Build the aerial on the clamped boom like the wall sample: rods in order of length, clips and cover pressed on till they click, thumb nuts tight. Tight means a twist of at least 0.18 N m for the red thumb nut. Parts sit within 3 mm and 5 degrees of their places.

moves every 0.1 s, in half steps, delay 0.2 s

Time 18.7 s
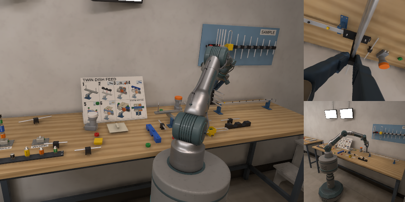C520 R620619652483587547406499467015e586544539

R499502497500500500512
hold
hold
hold
hold
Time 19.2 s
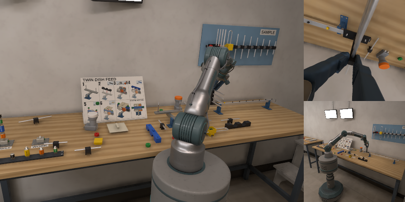C520 R620620652482587547406499467019e587545540

hold
hold
hold
R498492495
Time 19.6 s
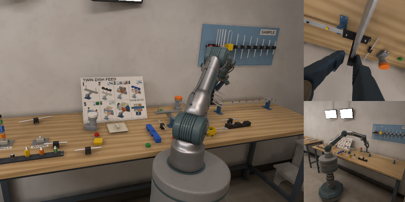C520 R620620652482587547406499467027e587545540

R496484494
R496468494
R492456493500500500509
R470458478500496500500
R444470462500494500500
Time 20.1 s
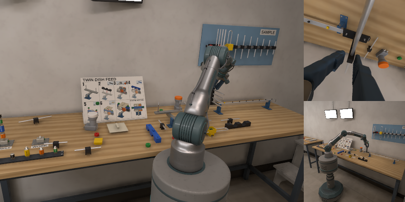C520 R619617652483587547406499467027e586543539

R422484446501492498500
R413496439500490500500
R407504437500488500500
R409508438500486500500
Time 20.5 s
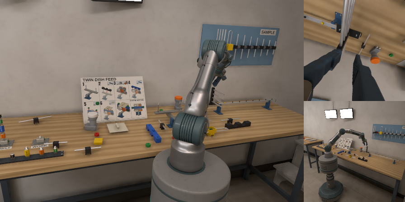C520 R609611645481587546407500463036e579534531

R408508436499486502500
R408506436497486501500
R406508437498484499500
R407508437499482502500
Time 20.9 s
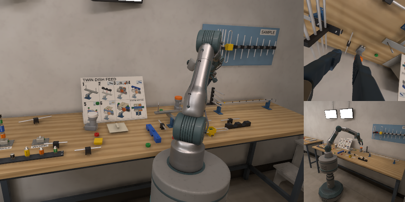C520 R588613631477586545411500455036e569524519

R410510436499482502500
R410510436499482502500
R407510437499482502500
R407510437497480500500
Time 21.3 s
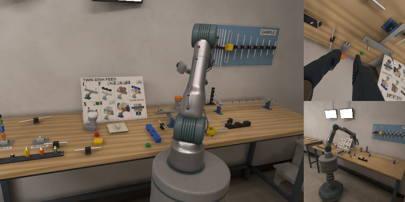C520 R568615618472587542417500444036e561518509

R407510437500478500500
R407510437500478500500
R408510435499480502500
R407512436499480501500
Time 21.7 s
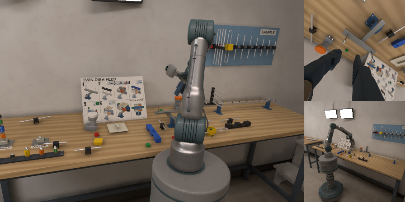C520 R548618605467587537426500433036e555514500

R407512437499478501500
R408512438499476501500
R407512437498478501500
R407512435498478501500
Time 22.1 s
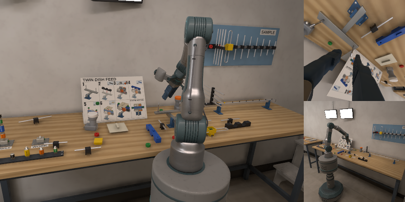C520 R528621592462587531437501422036e551512492

R408512435500476503500
R407512436501476502500
R406512437501478502500
R407512437498478501500
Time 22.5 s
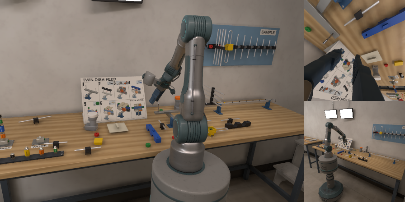C520 R507625578457587524451500413036e548512488

R408512436498478501500
R408514436499478503500
R409514437499478503500
R408514437499478503500
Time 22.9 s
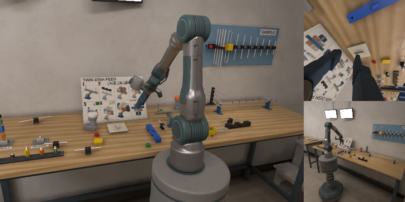C520 R487628565454587517466501406036e545511486

R406514438499478502500
R406512437499478502500
R407512437500480502500
R409514438500480502500
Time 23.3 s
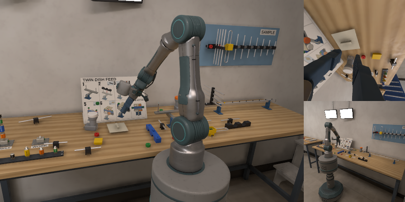C520 R467632551452587509482501402036e540512488

R409514438498480502500
R407514439498482502500
R406514437498482502500
R409514438498482502500
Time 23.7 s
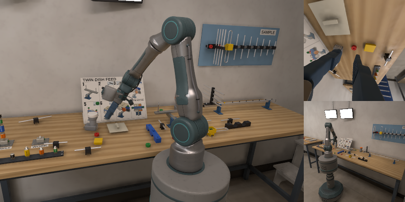C520 R448636538451587502497501400036e531514490

R409516438500484502500
R409516439500484502500
R408516437498484502500
R408516440498486502500
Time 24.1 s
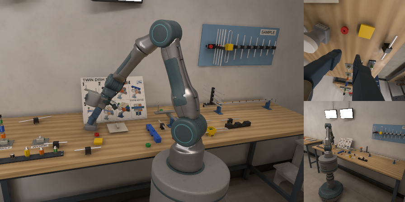C520 R428640525452587496510501400036e518518492

R408518440500488502500
R411518440499490504500
R424516449499490504500
R439512461500492502500
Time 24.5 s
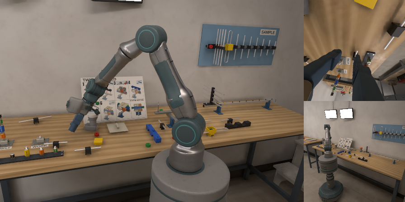C520 R408644512453588491520500402036e504524491

R455510471
R470508480500498502500
R486502490
hold
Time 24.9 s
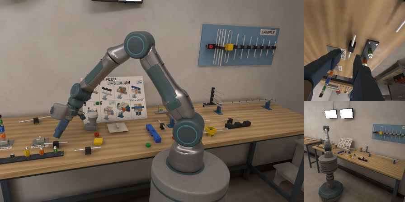C520 R394648502453587488525500403036e494529489

hold
hold
hold
hold
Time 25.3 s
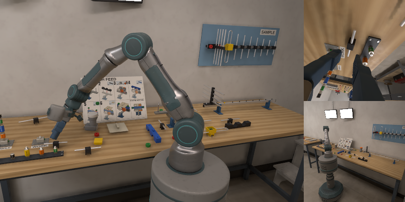C520 R392649501452587488526501403036e492530489

R504496501
R505496503
hold
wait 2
R503508503498500501500
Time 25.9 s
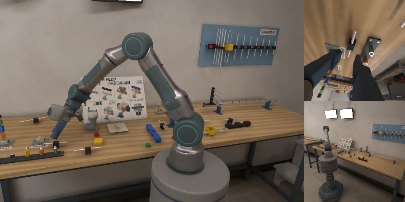C520 R392649502452587488526501403036e492530489

R504522507
R504532507
R503532503
R502530501
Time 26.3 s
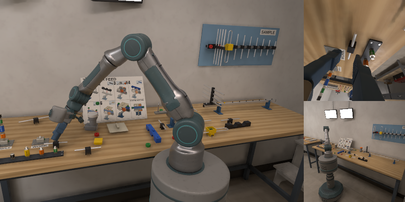C520 R392652503452587487526500403036e491532490

R502526501
R501516502
R503508503
hold
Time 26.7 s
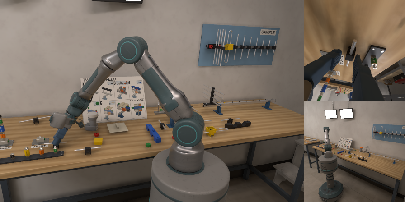C520 R392659503452587487526500403036e487535491

R502500501
hold
R502496499500500500479
hold
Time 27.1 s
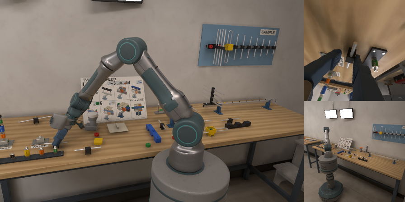C520 R392660504452587487526500403036e487536492

hold
hold
hold
hold
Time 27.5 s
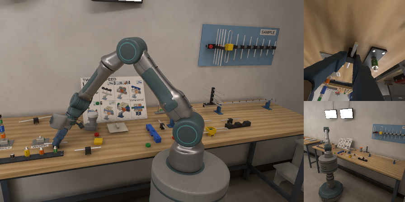C520 R392660503452587487526500403021e487535492

R502498501499500502494
hold
R504498501
hold
hold
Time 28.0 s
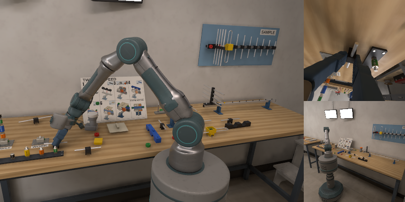C520 R392660503451586486526499403021e487536492

R504476499500500500490
R508456502
R526442518500502500500
R548440536500506500500
R569444552500510500500
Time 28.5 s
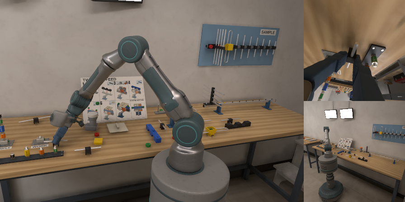C520 R392655504451586486526499403020e489533491

R580452560500512500500
R583458565500514498500
R584462565500516498500
R586464565500518498500
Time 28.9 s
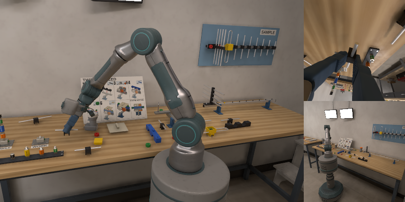C520 R405644514450586490519499402020e503525493

R587466566500518498500
R588470567500518498500
R588472568500520500500
R588474568500518500500
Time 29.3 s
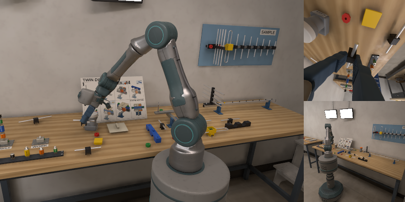C520 R423636528449586496507499400020e517518493

R590476569500518498500
R590480569500516498500
R587484568500514498500
R577492559500512498500
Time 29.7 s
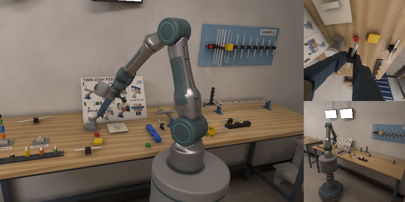C520 R442631542449586502493498400020e529515492

R563500548502508498500
R544508533502506498500
R530510521
R515508510
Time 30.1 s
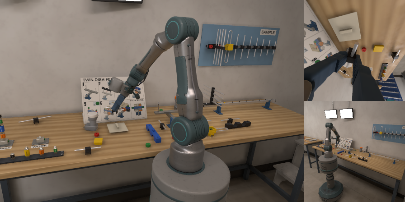C520 R459629555449586506485498401020e536514492

hold
hold
hold
hold
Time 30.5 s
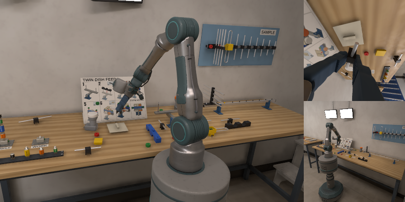C520 R462631558450586506484498401020e536514494

hold
R500498496
hold
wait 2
B499499500
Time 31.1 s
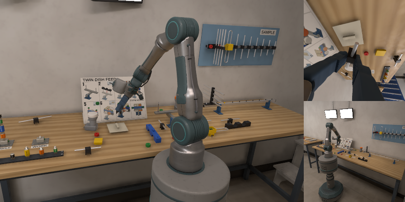C520 R462631558450587507484498401020e536514494

B497494500
B494488500
B490482500
B487476501
R504496500 B484469501
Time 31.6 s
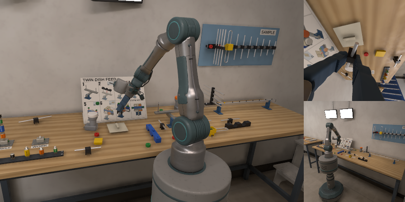C520 R465631558451587507484498401020e539514494

B481464501
B478459501
B476454501
B474450501
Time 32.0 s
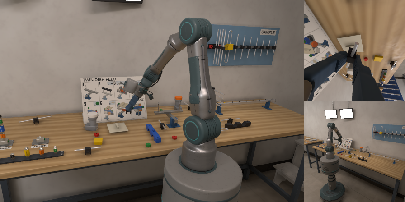C520 R479631561450587507484498401020e553514497

B472446501
B470443501
B469441501
B468439501
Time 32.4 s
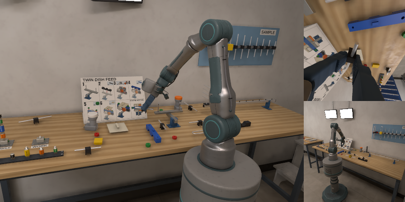C520 R502631567450587506484498401020e576514503

B467437501
B466436501
B466436501
B466436501
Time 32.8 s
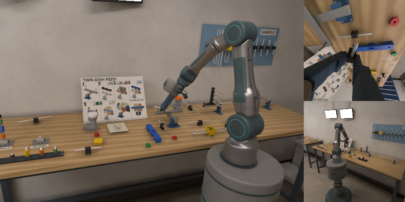C520 R531631573450587506485498401020e605514510

B467438501
B469440501
B470442501
B471445501
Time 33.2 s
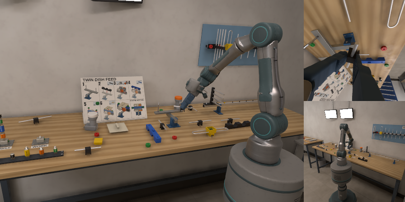C520 R562631580450586506485498401020e636514517

B473448501
B475452501
B477457501
B480462501
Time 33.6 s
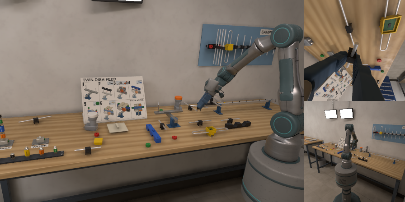C520 R588631587450586506485498401020e662514524

B483468501
B486474501
B489479500
B492485500
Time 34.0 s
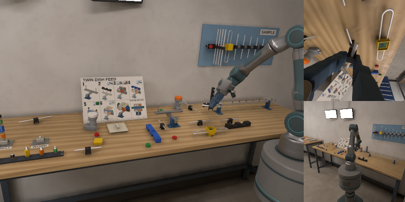C520 R606631591450586506486498401020e681514528

B496492500
hold
hold
hold
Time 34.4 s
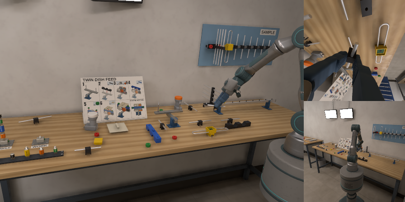C520 R614631593450586506486498401020e688514530

hold
R521498506
R542498516
R565496525
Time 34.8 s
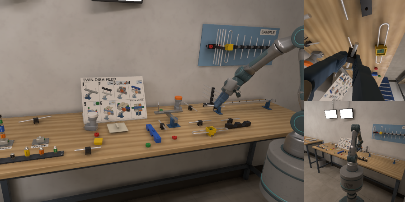C520 R613631593450587506486498401020e688514530

R582496532
R592498541
R597500547
R597500549
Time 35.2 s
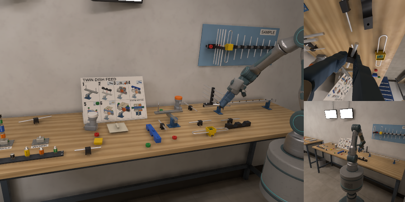C520 R626631598449586505486498401020e692513530

R597498549
R597496551
R597498553
R596498555502506496500
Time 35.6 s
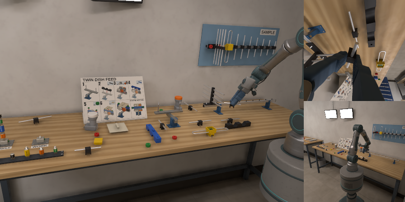C520 R647630609449586505486498401020e697514535

R594498558500510496500
R591498556500514498500
R592498559500520498500
R591496559500524498500
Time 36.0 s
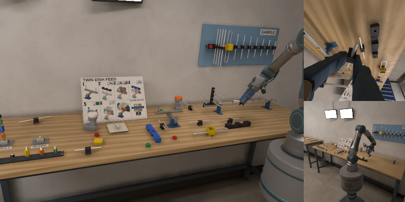C520 R667630621450586507482498402020e702516542

R590496561502526500500
R590498562502528500500
R591498564499530498500
R589498565499532498500
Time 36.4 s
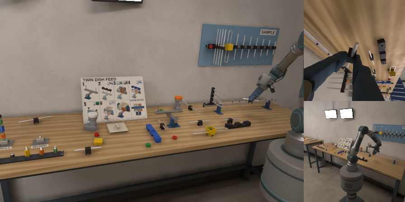C520 R687630634451586514467497406020e708518548

R587498565502534499500
R586498567502534499500
R587498567500534500500
R586500569500534500500
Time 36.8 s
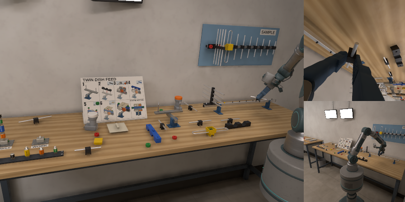C520 R707630648456586525446496416020e715522555

R586500570502534499500
R583500571502534499500
R582500572503532500500
R579502574503530500500
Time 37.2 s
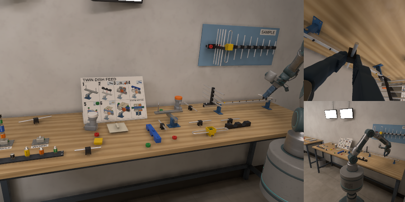C520 R726631664463586534427495432020e722528563

R580504575501528499500
R575506579501526498500
R569508578503524500500
R556510571503518500500
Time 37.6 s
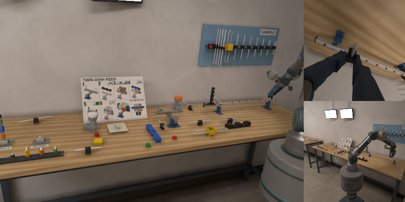C520 R744632680471586541414495450020e729537573

R542508560503514499500
R526508546
R513506530503506499500
R504502514
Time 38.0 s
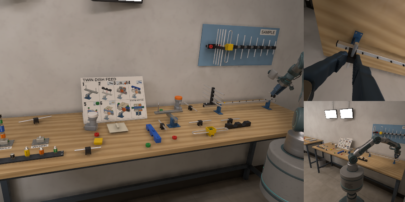C520 R757634695477586545407495462020e735549583

hold
R498496499
hold
hold
